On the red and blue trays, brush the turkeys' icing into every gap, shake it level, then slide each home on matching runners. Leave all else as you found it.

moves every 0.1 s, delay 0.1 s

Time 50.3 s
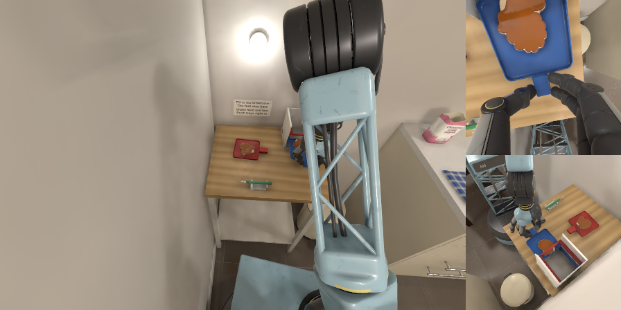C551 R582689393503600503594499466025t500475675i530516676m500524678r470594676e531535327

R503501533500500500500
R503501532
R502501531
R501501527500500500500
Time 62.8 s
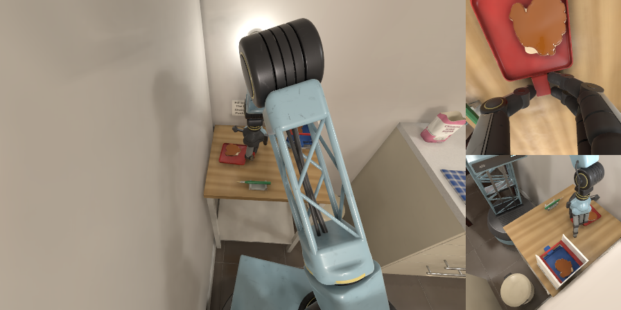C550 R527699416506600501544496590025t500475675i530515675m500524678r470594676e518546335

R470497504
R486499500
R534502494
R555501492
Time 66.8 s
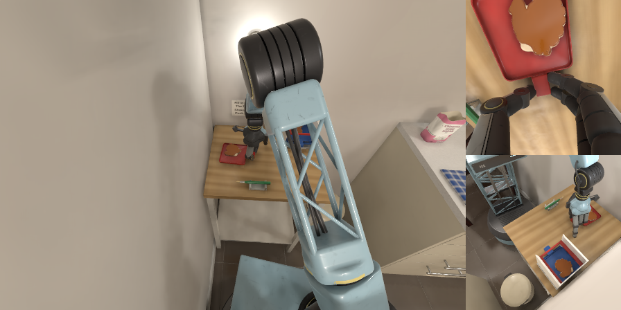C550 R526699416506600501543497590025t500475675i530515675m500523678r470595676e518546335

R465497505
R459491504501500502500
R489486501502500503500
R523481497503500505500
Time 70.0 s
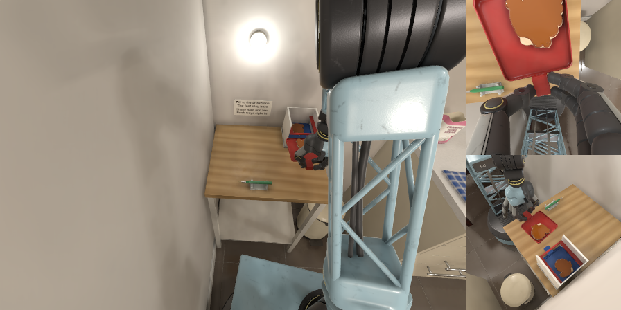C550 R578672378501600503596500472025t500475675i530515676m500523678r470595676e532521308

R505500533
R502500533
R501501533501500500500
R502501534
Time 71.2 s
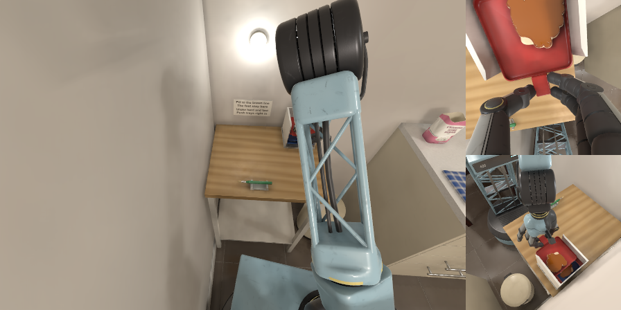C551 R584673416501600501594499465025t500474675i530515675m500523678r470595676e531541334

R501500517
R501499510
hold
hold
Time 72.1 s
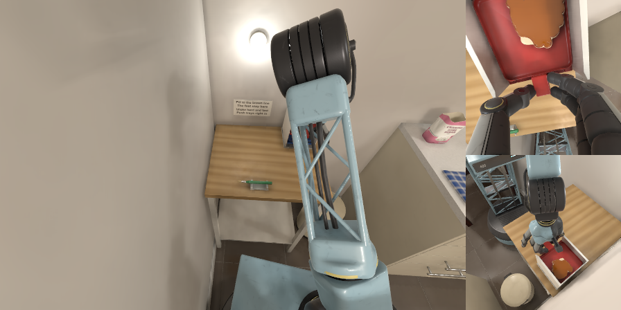C550 R585674423502600501594499465026t500474675i530515675m500523678r470595676e531545338

R500500502i500501500m500501500
Rt500499500
Ri500501500
R500500498t500499500m500500499
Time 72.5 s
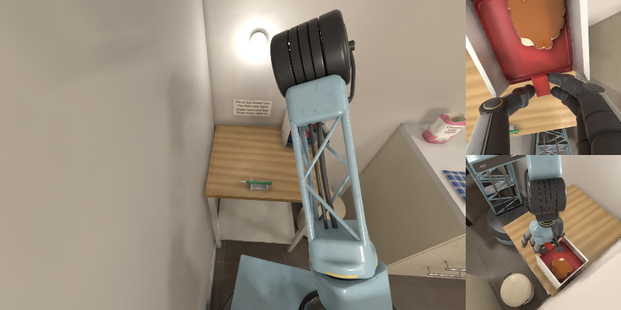C550 R585674424502600501594499465030t500472675i530517675m500525678r470595676e531546339

R500495489t500495500i500505500m500504500r500502499
R499490479t500490500i500516501m500509500r500515492
R498481470t500487500i500519502m500512500r500520489
R498477465t500487500i500519502m500512500r500522486
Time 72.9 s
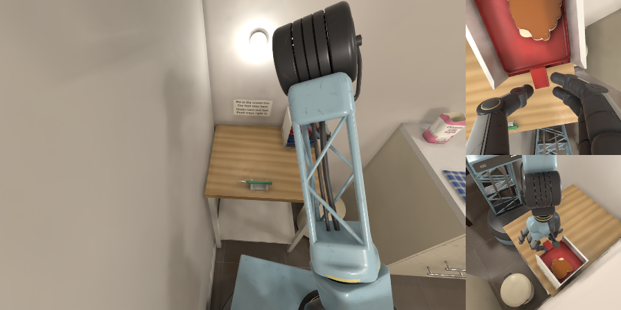C550 R584671418501600501594499465041t500467676i530525676m500531678r470602673e531542335

R499475464t500492500r500516489
R498476466t500497500r500511491
R499481474t500499500
R499487483r500503498
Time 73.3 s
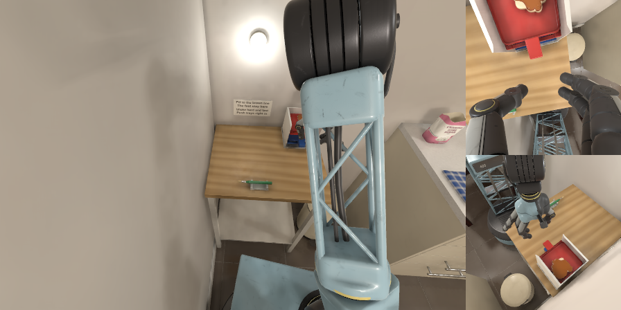C550 R583661404501600502594499465059t500458676i530540678m500540678r470622659e530531322

R500494492r500505496
Rr500505496
Rr500502498
hold
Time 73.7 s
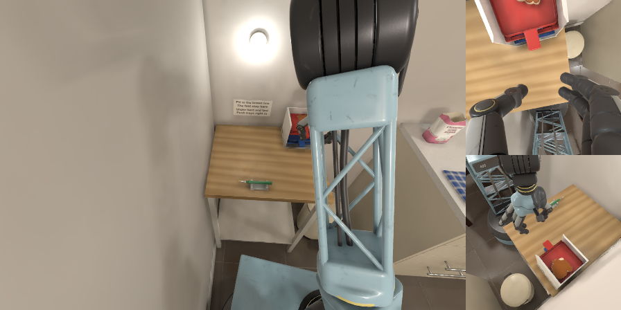C550 R583659401501600501594499465059t500458676i530540678m500540678r470626656e530527317

hold
Rr500503497
hold
hold
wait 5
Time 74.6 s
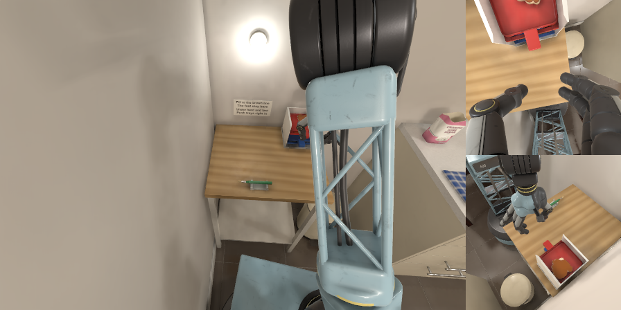C550 R583659401501600501594499465059t500458676i530540678m500540678r470622659e530527317

hold
hold
hold
hold
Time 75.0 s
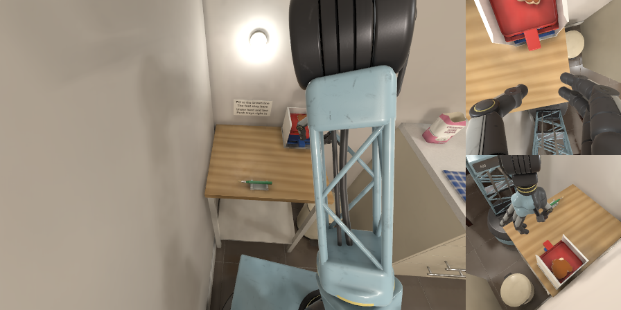C550 R583659401501600501594499465059t500458676i530540678m500540678r470622659e530527317

hold
hold
hold
hold
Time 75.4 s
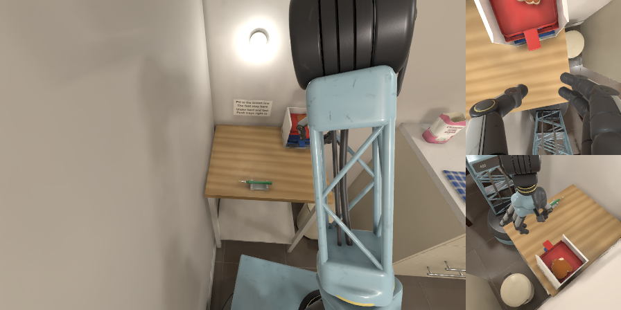C550 R583659401501600501594499465059t500458676i530540678m500540678r470622659e530527317

done
